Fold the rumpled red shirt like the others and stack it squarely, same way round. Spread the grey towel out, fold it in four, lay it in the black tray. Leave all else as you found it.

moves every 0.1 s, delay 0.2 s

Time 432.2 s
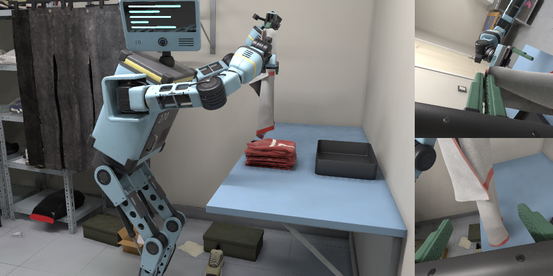C514 R563535687521547586597503475100e503547593 L570489719471524407490596528005e534533777

hold
hold
hold
hold
hold
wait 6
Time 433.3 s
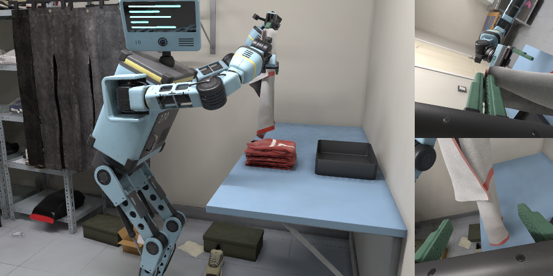C514 R563535687521547586597503475100e503547593 L570489719471524407490596528005e534533777

hold
hold
hold
hold
hold
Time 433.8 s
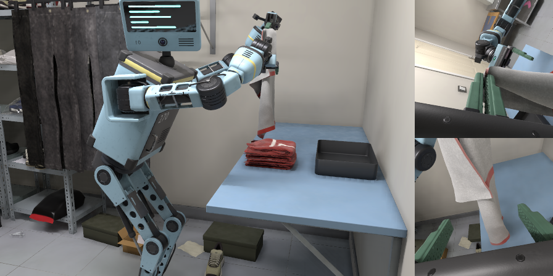C514 R563535687521547586597503475100e503547593 L570489719471524407490596528005e534533777

hold
hold
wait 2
R500500500500500500497
R502501503
R503502507499500500493
